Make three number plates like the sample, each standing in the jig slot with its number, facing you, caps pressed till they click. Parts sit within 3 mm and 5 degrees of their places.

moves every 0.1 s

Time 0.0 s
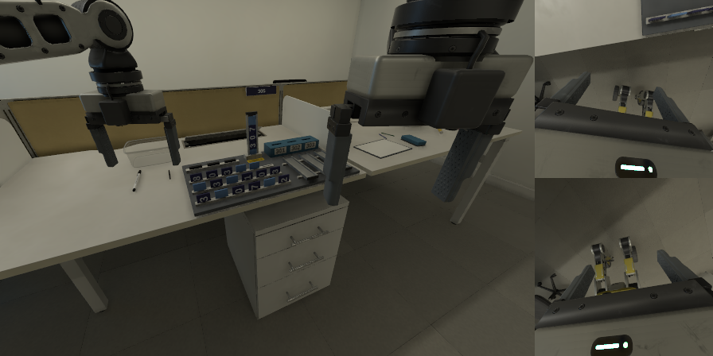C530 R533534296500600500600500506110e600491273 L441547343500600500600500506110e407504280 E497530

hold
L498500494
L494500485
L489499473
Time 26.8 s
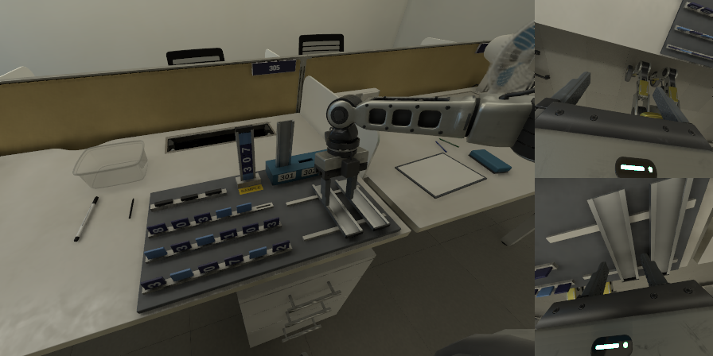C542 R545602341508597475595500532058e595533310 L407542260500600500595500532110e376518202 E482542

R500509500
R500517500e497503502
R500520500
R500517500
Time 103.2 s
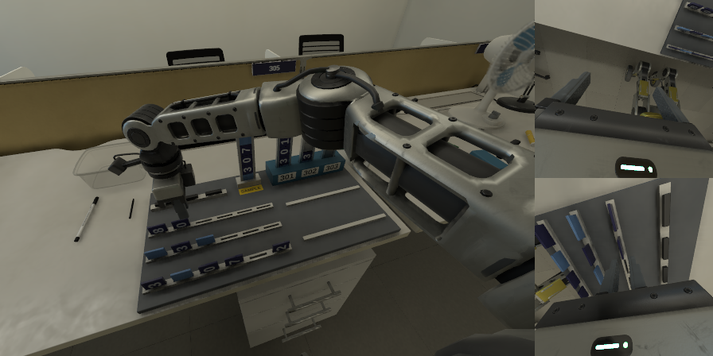C542 R452599328500600499469501595018e521531315 L407542260500600500595500532110e376518202 E482542

R490505495e489500494
hold
hold
hold
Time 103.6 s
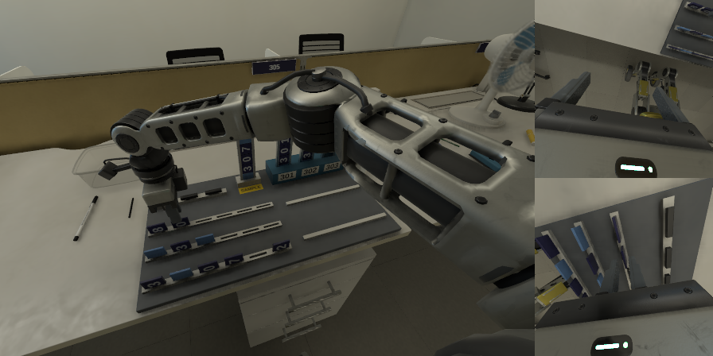C542 R448600326500600500469500595018e518530314 L407542260500600500595500532110e376517202 E482542

hold
hold
R500507501
R500513500
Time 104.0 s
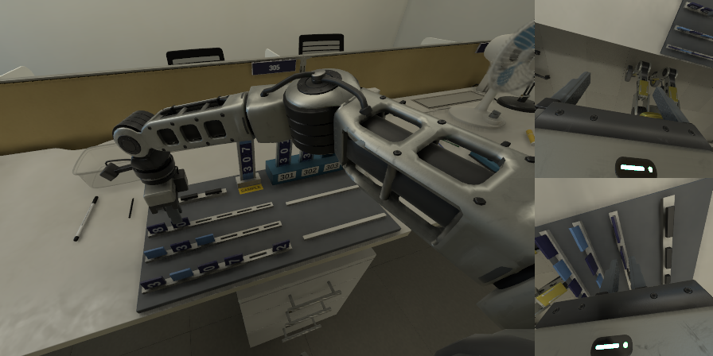C542 R448601327500600500469500595018e518530314 L407542260500600500595500532110e376517202 E482542

R500516500
R500513500
R500508500
hold
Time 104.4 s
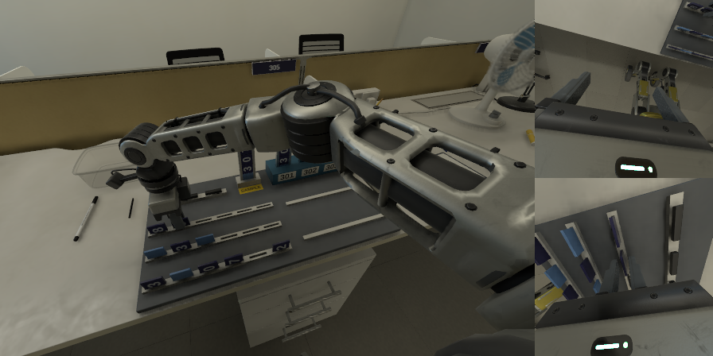C542 R449607326500600500469500595018e517534313 L407542260500600500595500532110e376517202 E482542

hold
R500499500500500500482
hold
hold
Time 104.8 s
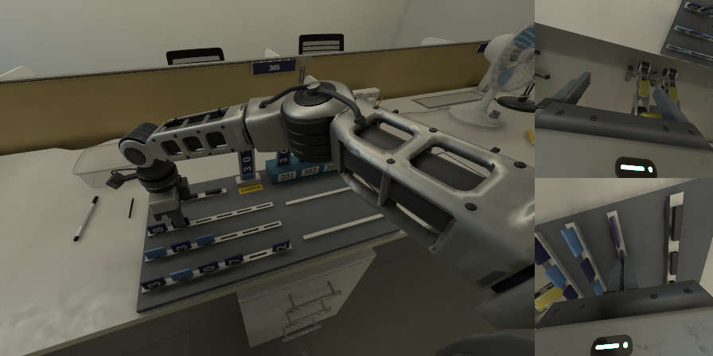C542 R449607326500600500469500595003e517534313 L407542260500600500595500532110e376517202 E482542

hold
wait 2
R500490500
R501479501
R503466502
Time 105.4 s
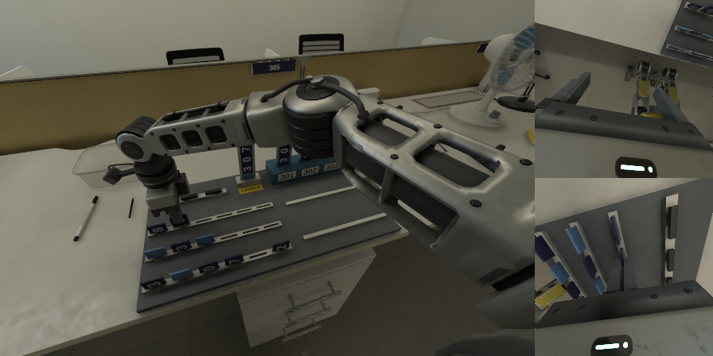C542 R449602327500600500469500595003e518531314 L407542260500600500595500532110e376517202 E482542

R509458505
R521460513e522473508
R533468521
R541476526
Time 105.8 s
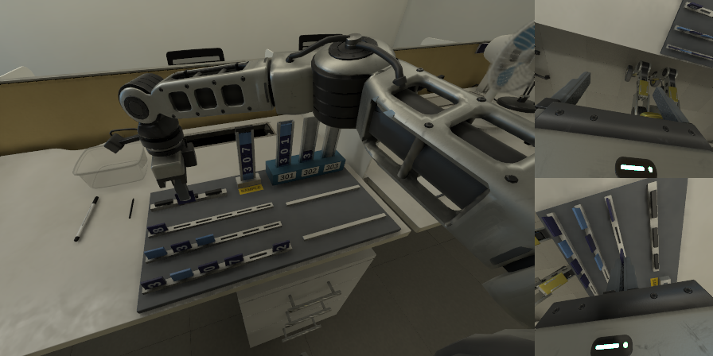C542 R455588331499600500469500595003e527522317 L407542260500600500595500532110e376518202 E482542

R543479527
R543480527
R543480527e537488504
R543480527
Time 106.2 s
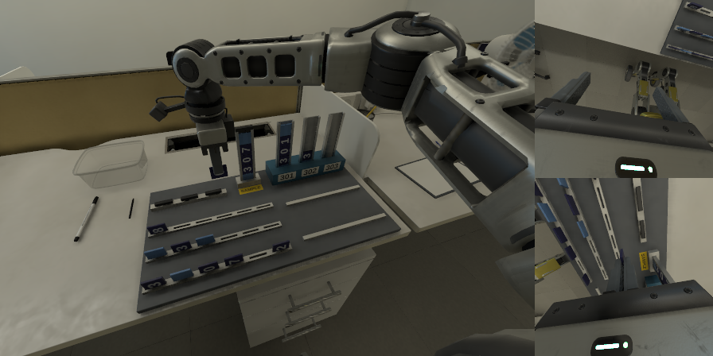C542 R473579342499600500469500595003e544517321 L407542260500600500595500532110e376518202 E482542

R544480527
R543481527
R543480527
R543480527e525492496
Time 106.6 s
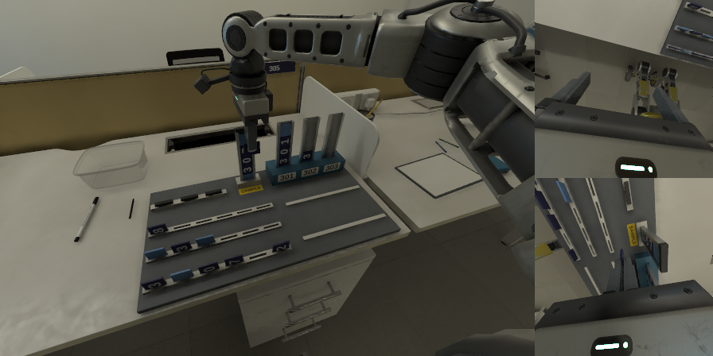C542 R494570355499600500469500595003e557515321 L407543260500600500595500532110e376518202 E482542

R543480527e521491496
R543480527
R544480527
R543480527
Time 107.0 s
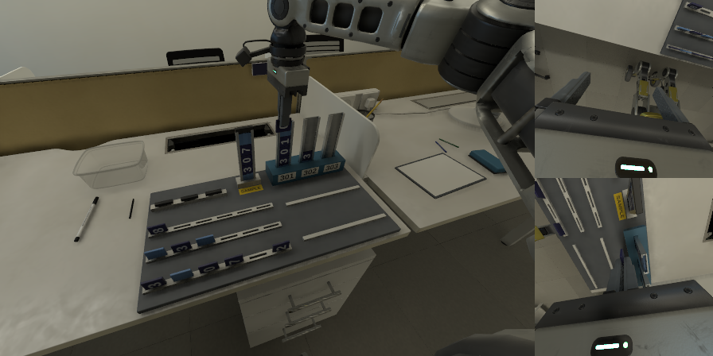C542 R510562365499600500469500595003e566513319 L407542260500600500595500532110e376518202 E482542

R541482527
R534491526
R526501524
R517509520
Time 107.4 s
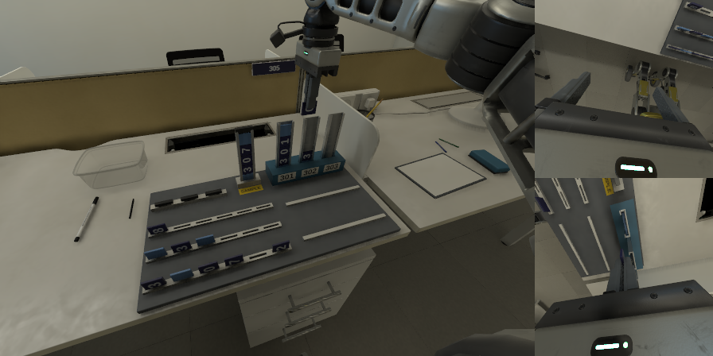C542 R527557378499600499469500595003e567513319 L407542260500600500595500532110e376518202 E482542

R510511515
R504508508
hold
R500500500501500500500
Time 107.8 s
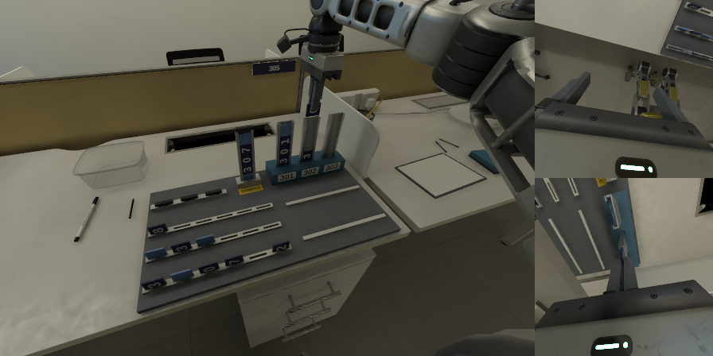C542 R530560382500600500469500595003e565515320 L407542260500600500595500532110e376518202 E482542

R500500500
hold
hold
hold
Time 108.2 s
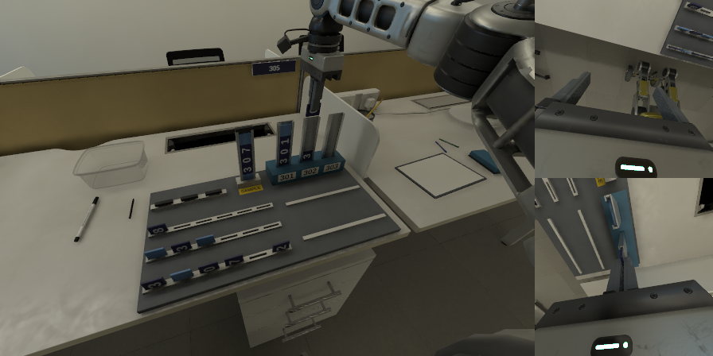C542 R530560382500600500469500595003e565515320 L407542260500600500595500532110e376518202 E482542

R500501500e500497499
R500503500
R500505500
R500506500
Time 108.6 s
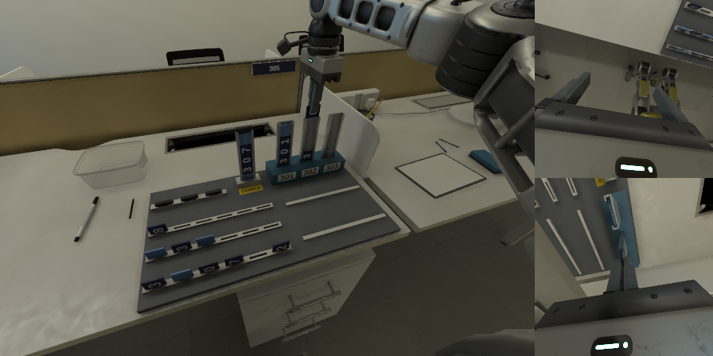C542 R530561382500600500469500595003e565515320 L407542260500600500595500532110e376518202 E482542

R500506500
R500505500
R500505500
R500506500
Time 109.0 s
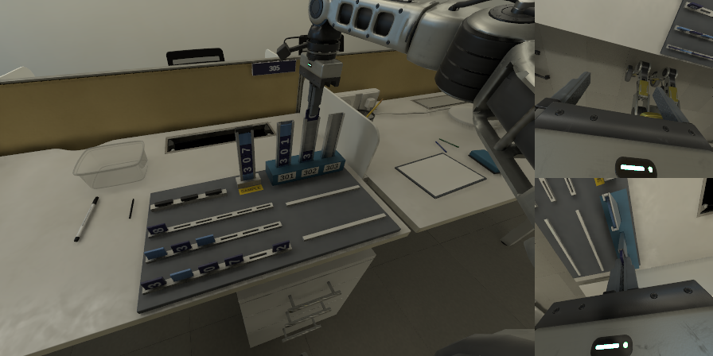C542 R530563382500600500469499595003e566516320 L407542260500600500595500532110e376518202 E482542

hold
R500502500
hold
hold
R500500500500500500515
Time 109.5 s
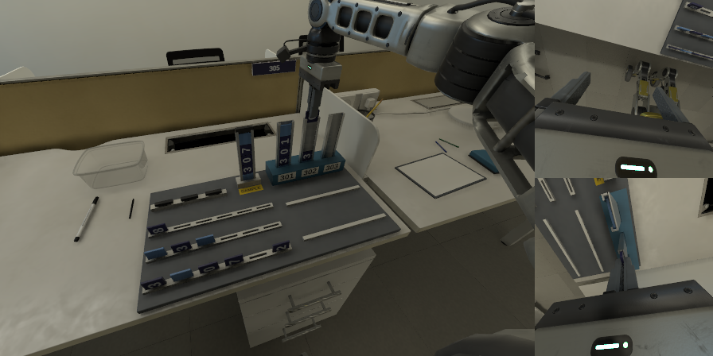C542 R530564382500600500469500595003e566516320 L407542260500600500595500532110e376518202 E482542

hold
hold
hold
hold
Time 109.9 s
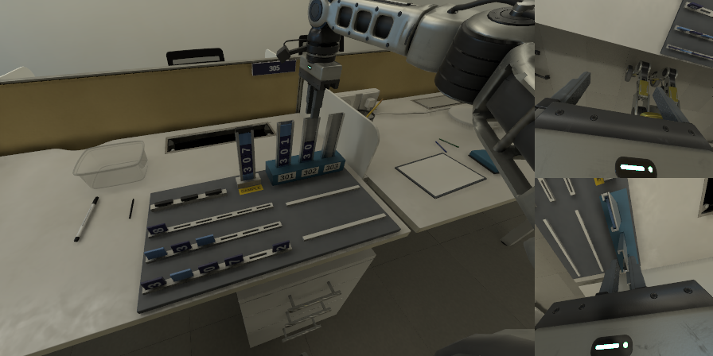C542 R529564382500600500469500595018e566516320 L407542260500600500595500532110e376518202 E482542

hold
R499493493
R497488485
R492492472
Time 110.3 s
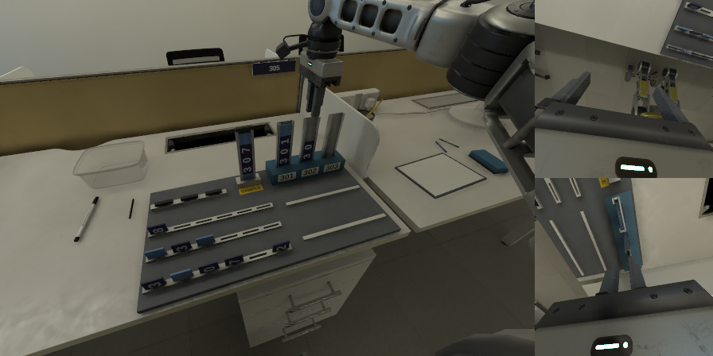C542 R529561378500600501469499595018e569515319 L407542260500600500595500532110e376518202 E482542

R486501461
R484511455e525498492
R484518454e521501493
R485525454499500500500e516504495
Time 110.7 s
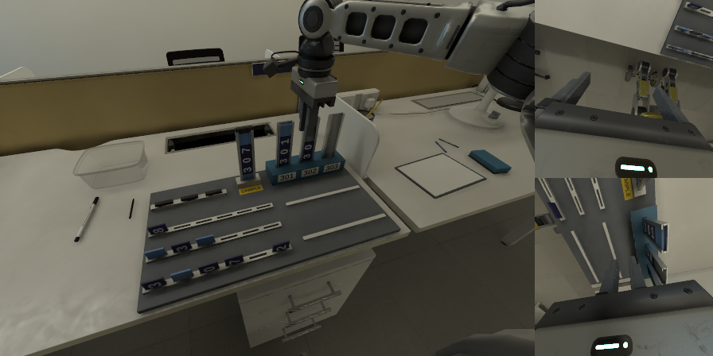C542 R522567359500600501469499595018e579514316 L407542260500600500595500532110e376518202 E482542

R486529456
R486531457
R487531458
R487531458
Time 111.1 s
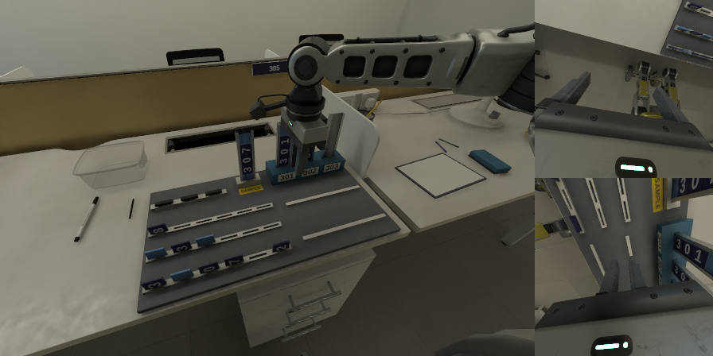C542 R517580341500600501469500595018e584518315 L407542260500600500595500532110e376518202 E482542

R487531458
R487531458e496506503
R487531459
R488529460
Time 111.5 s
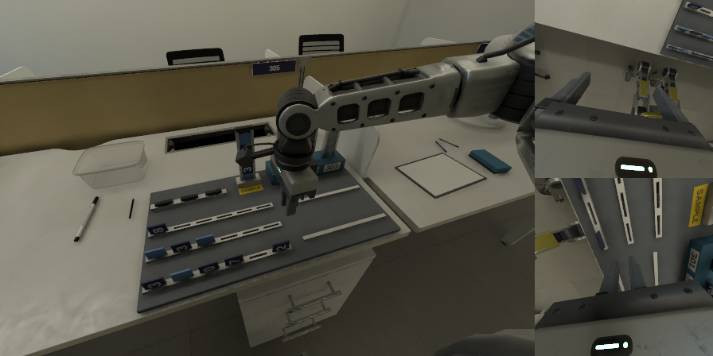C542 R511593323500600500469500595018e582521316 L407542260500600500595500532110e376518202 E482542

R489526463
R492520472
R494514482
R497507491
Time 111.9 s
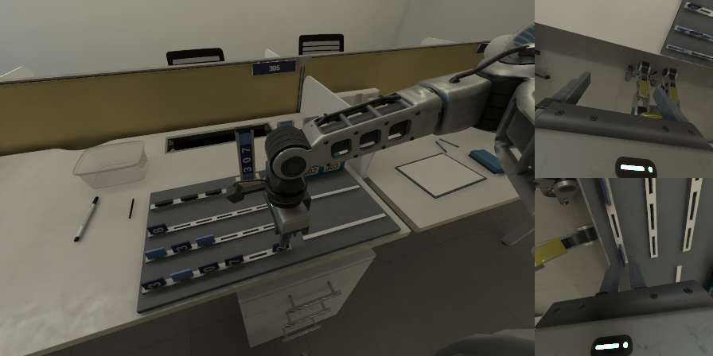C542 R508601312500600500469500595018e578525318 L407542260500600500595500532110e376518202 E482542

R499502497
hold
hold
hold
R500507500
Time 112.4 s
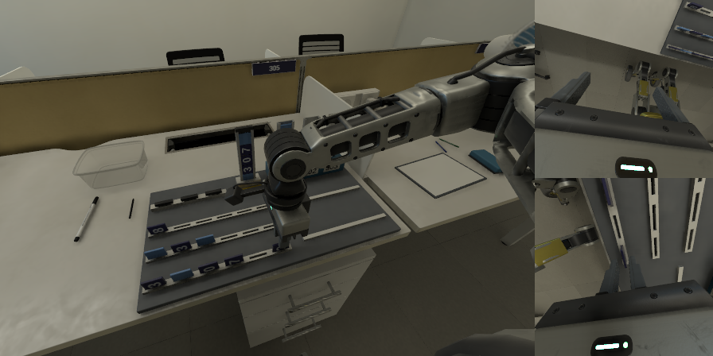C542 R508601312500600500469500595018e577526319 L407542260500600500595500532110e376518202 E482542

R500513500
R500516500
R500513501
R500508500
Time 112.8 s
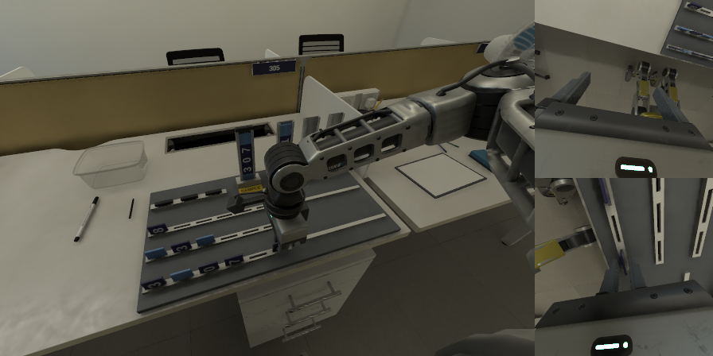C542 R508606312500600500469500595018e576529319 L407542260500600500595500532110e376518202 E482542

hold
hold
R500500500500500500482
hold
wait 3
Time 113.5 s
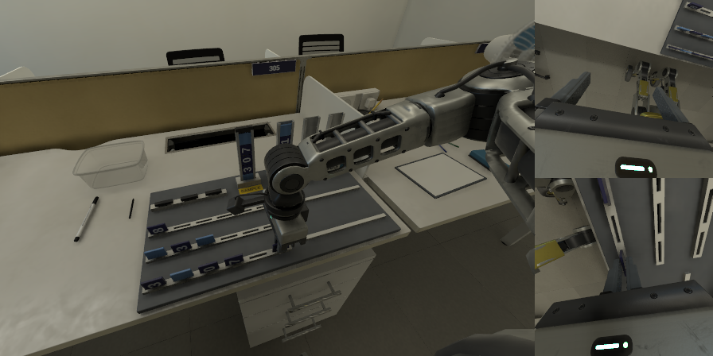C542 R508607312500600500469500595009e576529319 L407542260500600500595500532110e376518202 E482542

hold
R500500500
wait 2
R500490500
R500478501
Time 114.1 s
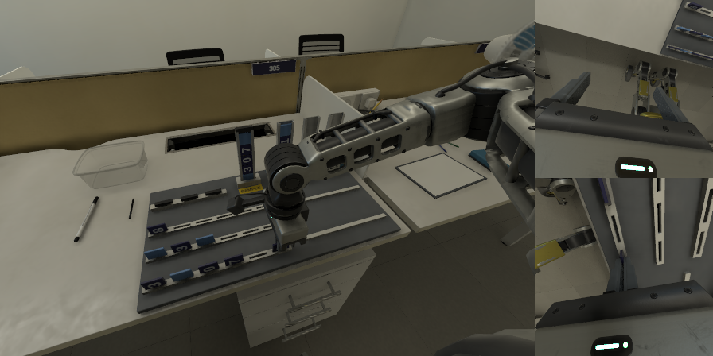C542 R508606312500600500469500595003e576528319 L407542260500600500595500532110e376518202 E482542

R501465504e506479496
R503457509
R507458522
R510464535
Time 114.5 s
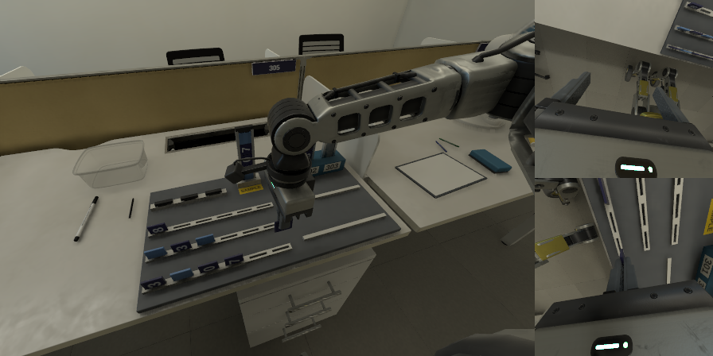C542 R510589317500600500469500595003e580520317 L407542260500600500595500532110e376518202 E482542

R513470543
R514473546
R514474546
R514474546e499492499
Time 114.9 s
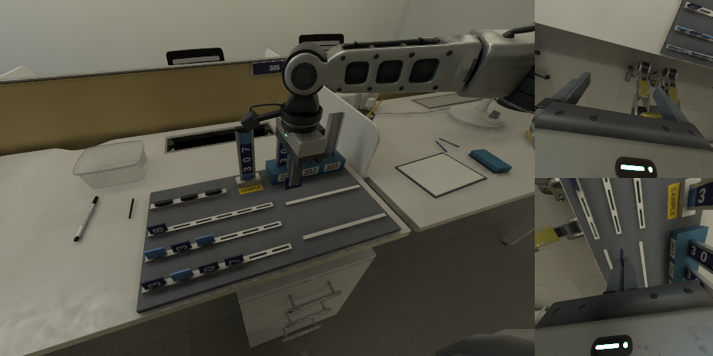C542 R515577335500600500469500595003e584517315 L407542260500600500595500532110e376518202 E482542

R514474546e496490500
R514474547e493491501
R514474546e488492503
R514474546
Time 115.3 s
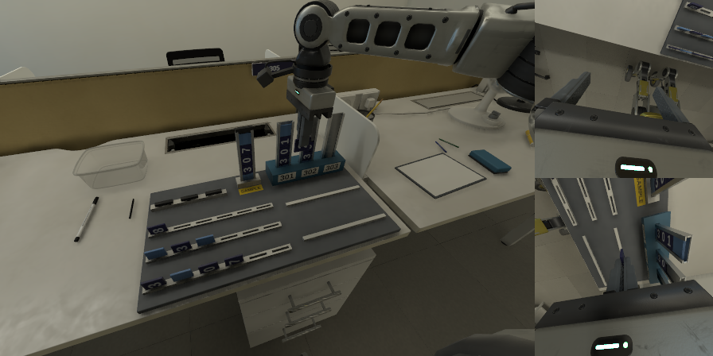C542 R521566355500600499469500595003e581514315 L407542260500600500595500532110e376518202 E482542

R514474546
R514476545
R513486541
R512498534
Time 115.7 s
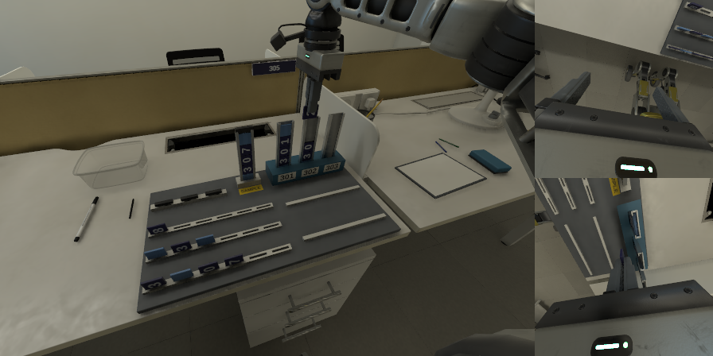C542 R526557372499600499469500595003e571512318 L407542260500600500595500532110e376518202 E482542

R510508526
R507511518
R503508509
hold
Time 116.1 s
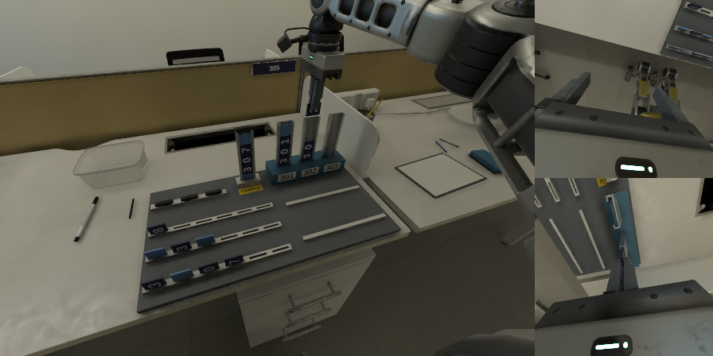C542 R530560382500600500469500595003e565515320 L407542260500600500595500532110e376518202 E482542

hold
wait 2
R500501500
R500503500
R500505501
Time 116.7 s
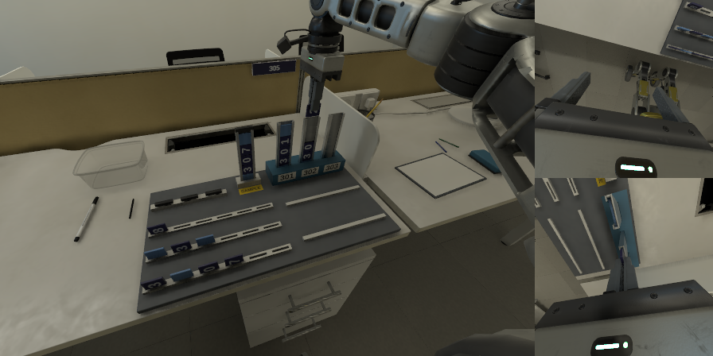C542 R530560382500600500469500595003e565515320 L407542260500600500595500532110e376518202 E482542

R500506501
R500506500
R500506499
R500506500
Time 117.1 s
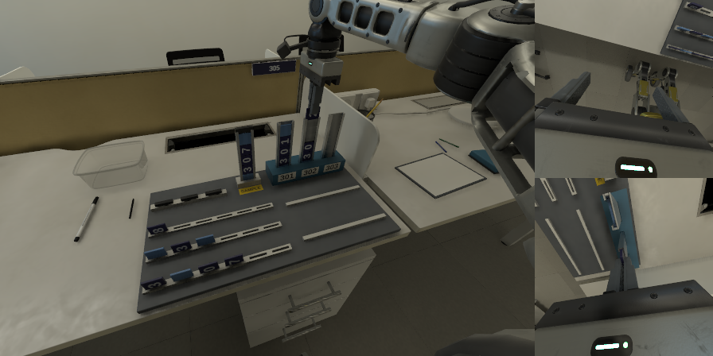C542 R530563382500600500469500595003e566516320 L407542260500600500595500532110e376518202 E482542

R500506500
R500504500
hold
hold
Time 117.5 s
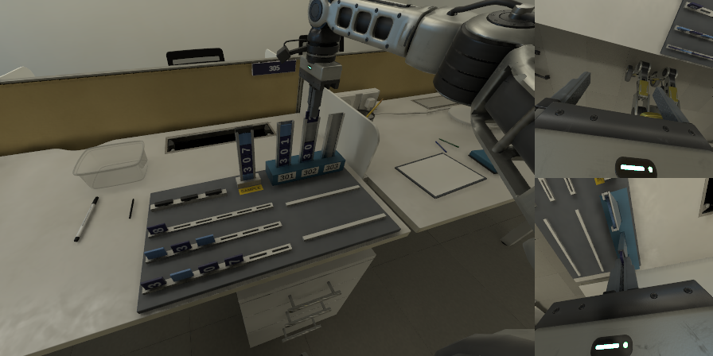C542 R530564382500600500469500595003e566517320 L407542260500600500595500532110e376518202 E482542

R500500500500500500515
hold
hold
hold
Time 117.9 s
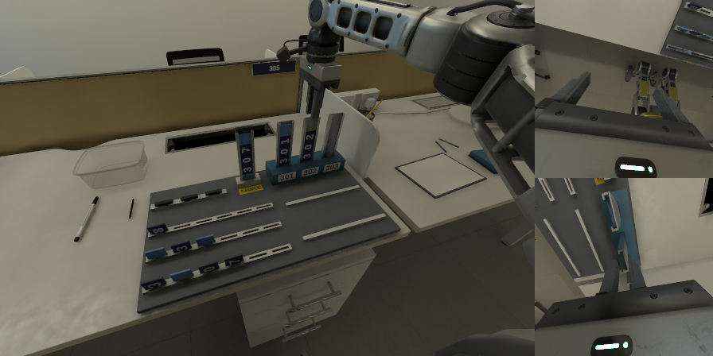C542 R530564382500600500469500595018e566517320 L407542260500600500595500532110e376518202 E482542

hold
hold
R499493493
R497487484e514488494
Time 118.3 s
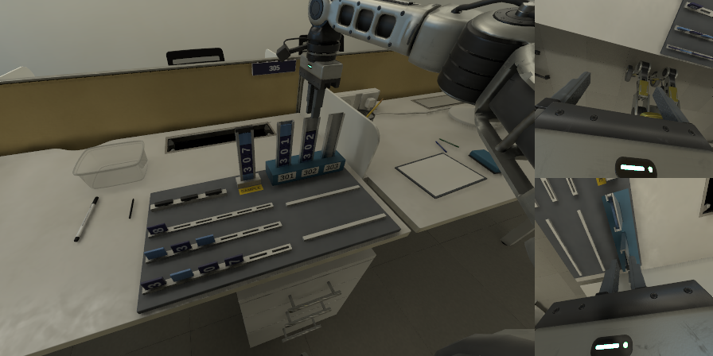C542 R529563380500600500469500595018e567516320 L407542260500600500595500532110e376518202 E482542

R490492470
R483503458
R475512455
R469517457
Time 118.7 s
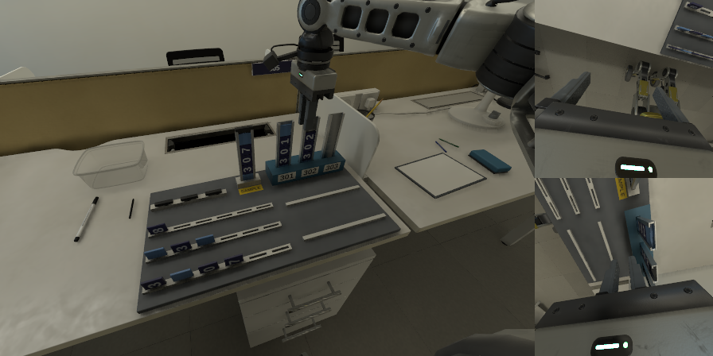C542 R521564363500600501469499595018e576514317 L407542260500600500595500532110e376518202 E482542

R464522462
R462525466e488504505
R461526467e482503506
R461526467e478505507
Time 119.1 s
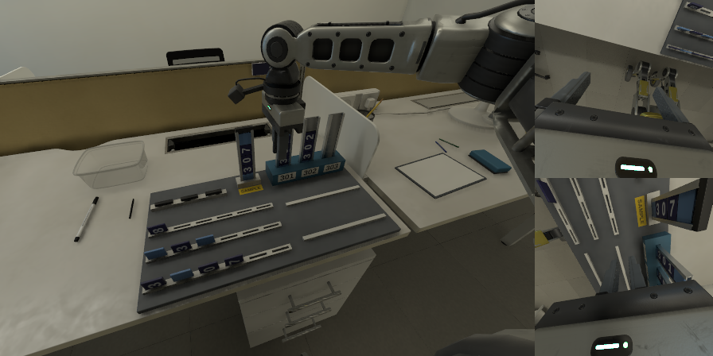C542 R507574350500600500469500595018e572516319 L407542260500600500595500532110e376518202 E482542

R461526467e476507507
R461525468e472508507
R461525468e470509506
R461525468e466510505
